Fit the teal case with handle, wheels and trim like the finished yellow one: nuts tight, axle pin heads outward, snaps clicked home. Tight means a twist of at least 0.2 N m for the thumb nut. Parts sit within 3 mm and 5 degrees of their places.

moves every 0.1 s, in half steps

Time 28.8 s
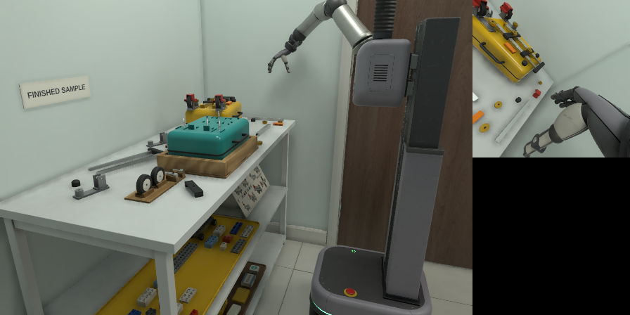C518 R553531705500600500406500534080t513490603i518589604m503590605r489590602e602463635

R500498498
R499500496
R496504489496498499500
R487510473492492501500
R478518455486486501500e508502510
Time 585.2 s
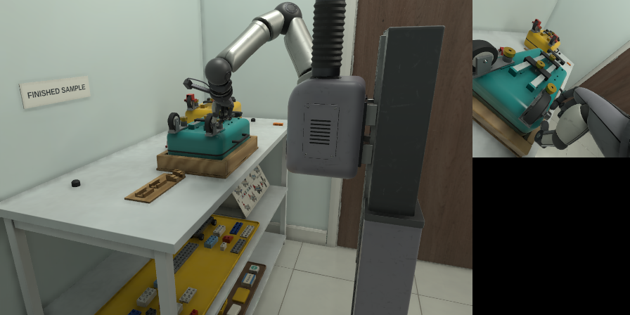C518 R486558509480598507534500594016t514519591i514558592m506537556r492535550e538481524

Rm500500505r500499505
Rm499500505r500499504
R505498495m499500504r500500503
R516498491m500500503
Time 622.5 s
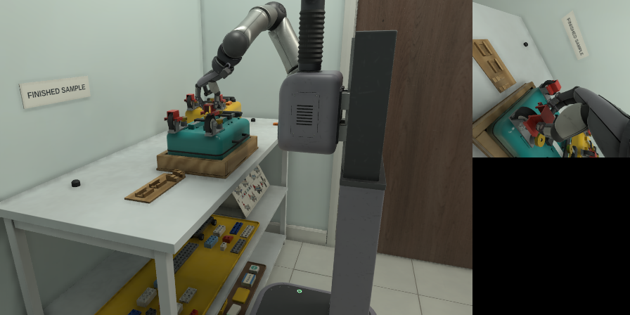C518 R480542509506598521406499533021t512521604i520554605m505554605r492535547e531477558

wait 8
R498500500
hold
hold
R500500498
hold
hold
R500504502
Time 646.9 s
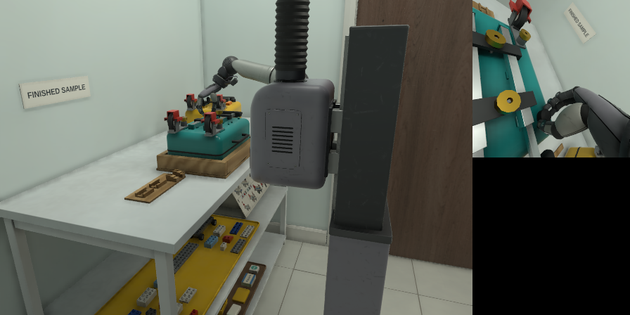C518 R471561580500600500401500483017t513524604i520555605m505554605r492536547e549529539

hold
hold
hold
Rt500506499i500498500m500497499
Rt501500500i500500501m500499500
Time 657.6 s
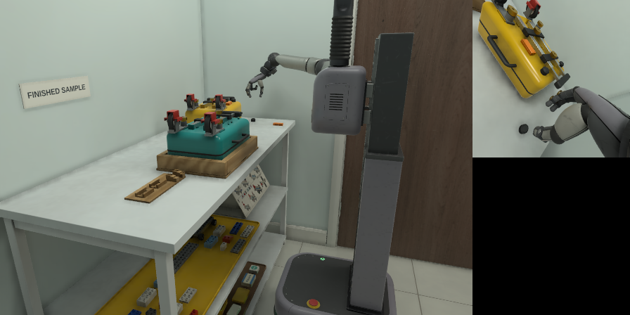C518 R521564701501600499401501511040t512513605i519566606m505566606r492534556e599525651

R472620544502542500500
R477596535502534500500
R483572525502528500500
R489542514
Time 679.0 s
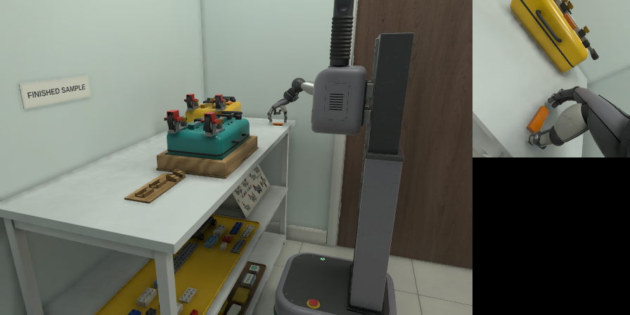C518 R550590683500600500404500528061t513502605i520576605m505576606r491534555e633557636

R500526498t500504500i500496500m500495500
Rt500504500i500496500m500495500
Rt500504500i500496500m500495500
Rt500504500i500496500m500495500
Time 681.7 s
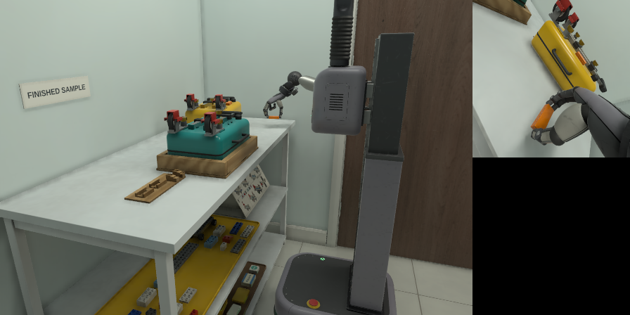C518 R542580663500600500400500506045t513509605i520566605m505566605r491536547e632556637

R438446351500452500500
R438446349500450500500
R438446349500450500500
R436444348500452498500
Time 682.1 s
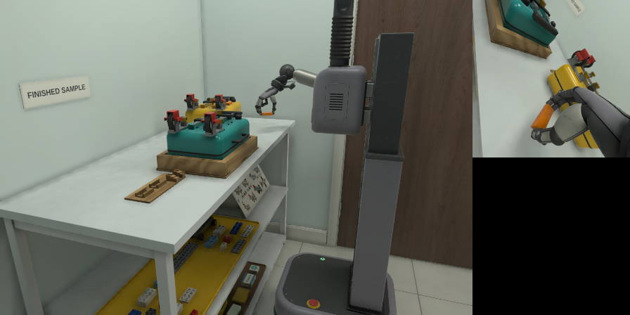C518 R531571638500600501403500478045t513509605i520566605m505566605r491536547e626550642

R436444348498452498500
R436444348498452500500
R436446348498450500500
R438446347500452500500
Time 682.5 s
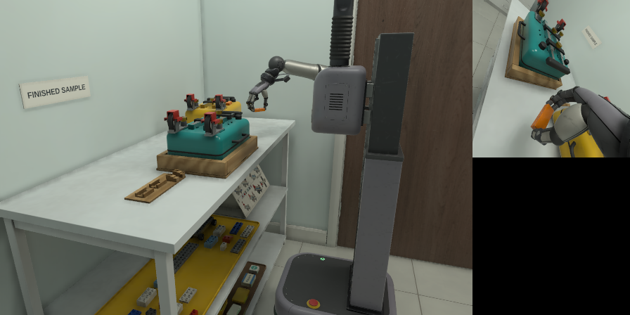C518 R521562613501600501413501451045t513509605i520566605m505566605r491536547e611534650

R436446346500452500500
R436448346500452500500
R435458344498450500500
R433470342498450502500e350410451
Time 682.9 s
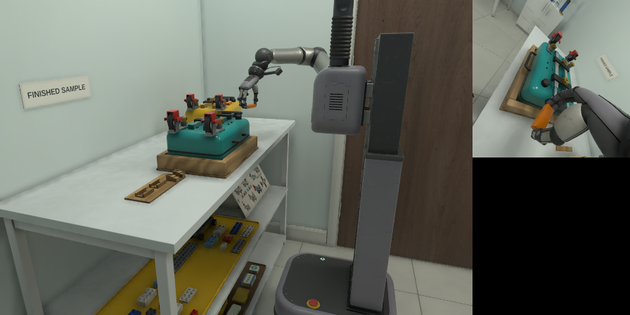C518 R511554588501600502429503429045t513509605i520566605m505566605r491536547e589513649

R432482339498448502500e345432437
R432488339498450502500t500518497r500501500e345454425
R434494348498452502500e354472419
R440498361498456502500e371490418
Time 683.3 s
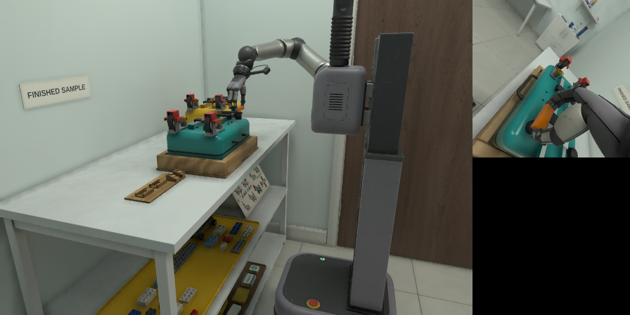C518 R500553563501600502452503412045t513509604i520566605m505566605r491536547e563503638

R453504390498466502500e401502431
R466512419498474502500
R479526449
R489536470500492502500
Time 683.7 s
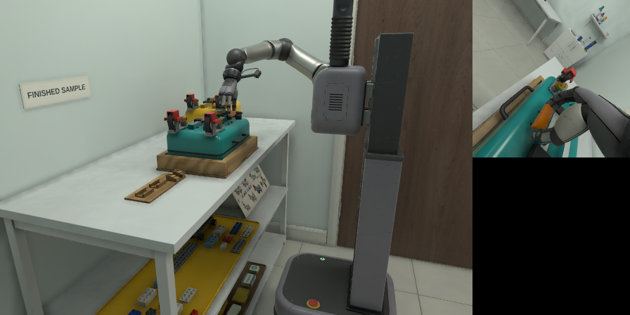C518 R495556550501600502465502406045t513509604i520566605m505566605r491537547e549504628

R495532485500496502500
hold
hold
hold
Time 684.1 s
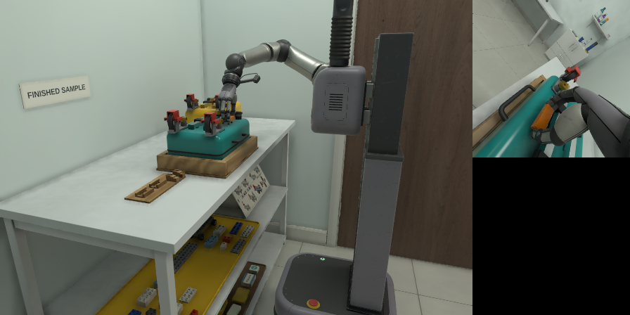C518 R494559549500600502467502406045t513509604i520566605m505566605r491537547e547505627

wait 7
R502502498
R502504498500500502500
R502504498
R502502498500500502500
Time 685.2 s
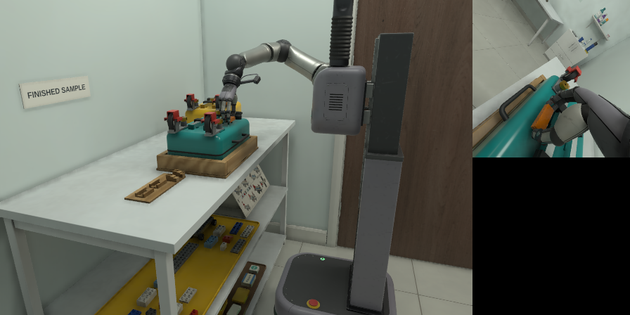C518 R494560549499600502467501406045t513509604i520566605m505566605r491537547e547505627

R500502498
R500502498
R500504498
R500506498
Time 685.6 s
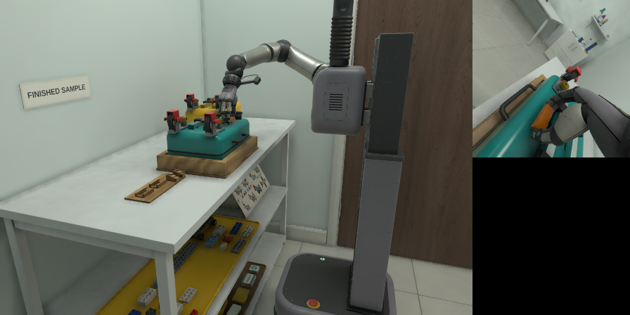C518 R494560549499600501466501406045t513509604i520566605m505566605r491537547e547505627

R502506498
hold
R500502498
R500502498
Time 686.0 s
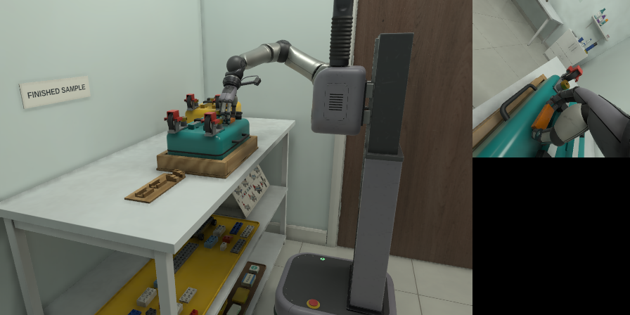C518 R494561549499600501466501406045t513509604i520566605m505566605r491537547e547506627

hold
hold
hold
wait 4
Rt500509500i500496500m500495499
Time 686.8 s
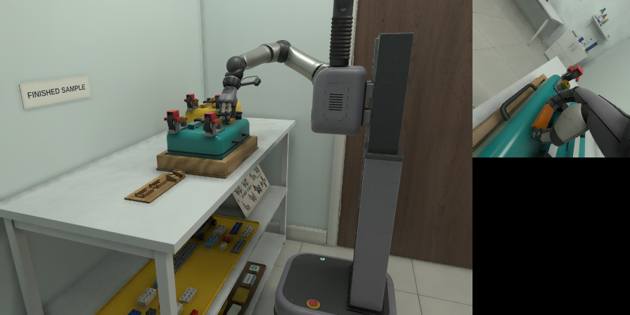C518 R494561549499600501467501406045t513509604i520566605m505566605r491537547e547506627

Rt499500500i500499500m500499500
Rt500499500i500501500m500501500
Rt500498500i500503500m500503500
Rt500497500i500504500m500504500
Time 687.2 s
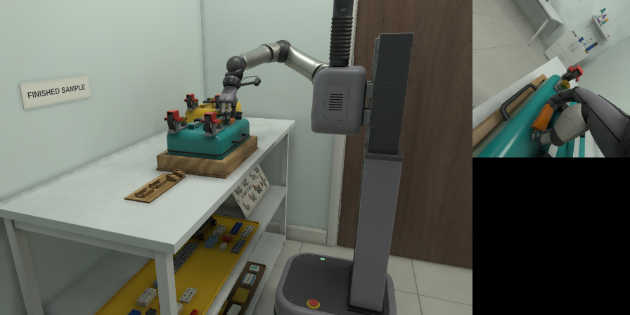C518 R494561549499600501467501406049t512506604i520568605m505568606r491537547e547506627

Rt500494500i500507500m500507500r500499502
Rt500497500r500499504
Rr500499504
R500494498t500501500r500499505
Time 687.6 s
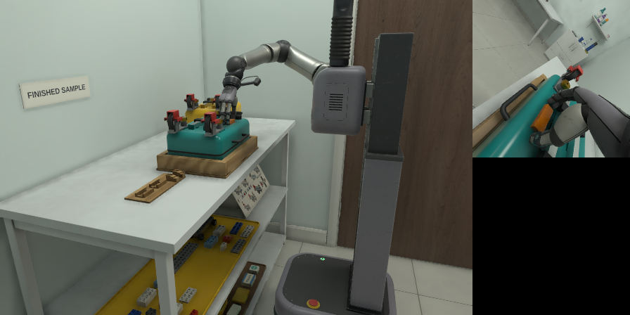C518 R494561549499600501467501406059t512503604i520575605m505575606r491535551e547506627

R500482498498500498500r500499504
R502478500496500497500r500499503
Rr500499502
R500492502
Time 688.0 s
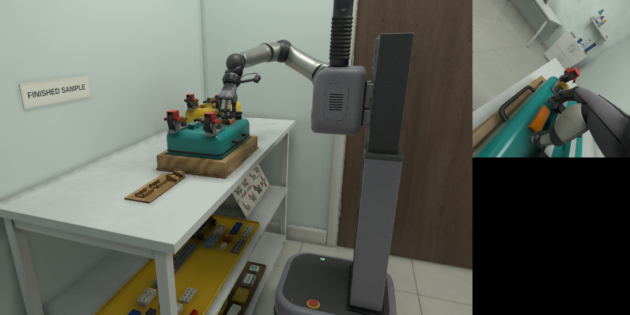C518 R494558549500600500467500406059t512503604i520575605m505575606r491534555e548505627

hold
R500498500
hold
Rt500509500i500492500m500492500
Rt500512500i500488500m500488500
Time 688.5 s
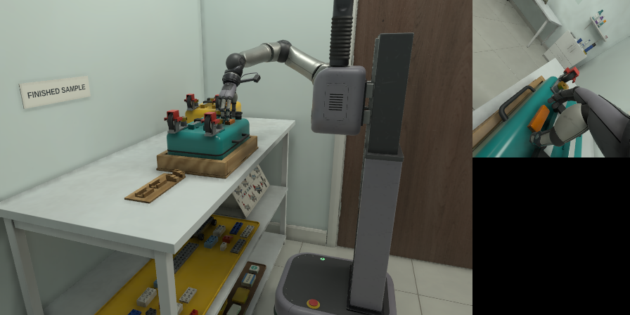C518 R494558549500600500467500406055t512505605i520573605m505573606r491534555e548506628

Rt500512500i500489500m500488500
Rt500511500i500488500m501487500
Rt500509500i500495500m501494500
Rt500503500i500494500m500495500
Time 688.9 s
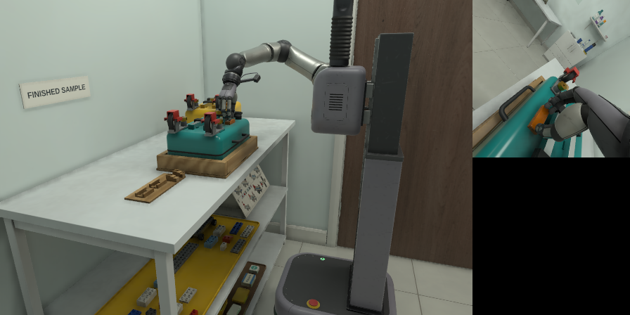C518 R494558549500600500467500406026t512520605i520559606m506558606r491534555e548506628

Rt500503500
Rt500503499i500497499m500496499
Rt500502500i500499500m500499500
hold
R500502498m500501500
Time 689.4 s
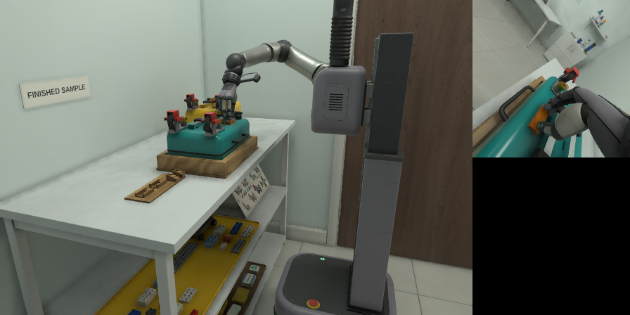C518 R494558549500600500467500406020t512523604i520556605m505555606r491534555e548506628

R500504498
R500508498
R500512498
R500518498
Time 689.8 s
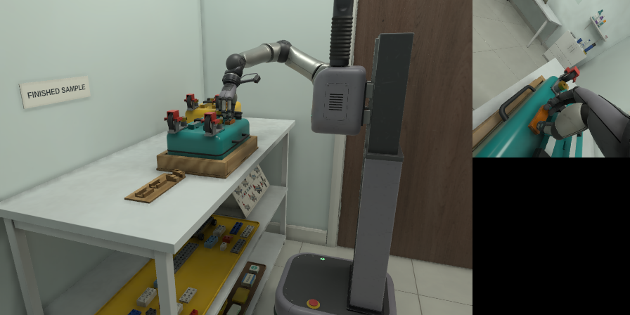C518 R494559549500600500466500406020t512523605i520556606m505556605r491534555e548506628

R500524498
R500530498
R500534500t500501500
R500536500
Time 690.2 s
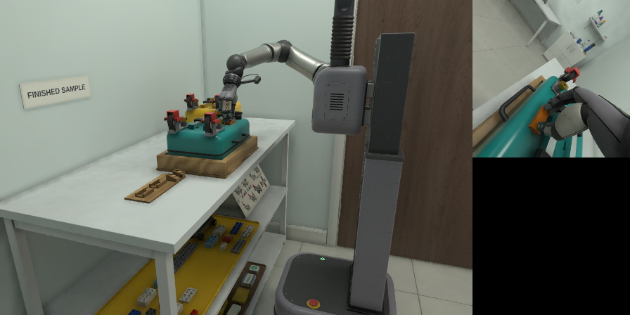C518 R494559549499600499466499406020t512522604i520555605m505555605r491534555e548506627

Rt501502500
R500530500
R500520500
R500508500
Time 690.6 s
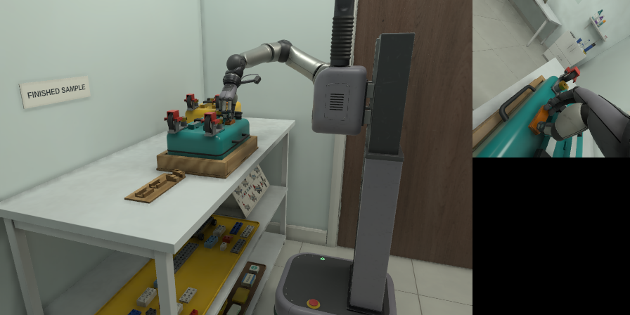C518 R494559549499600500466499406020t512522604i520555605m505556605r491534555e548506627

R500494500i501500500
R500488498
R500486498t501502500i501500500
Rt501500500
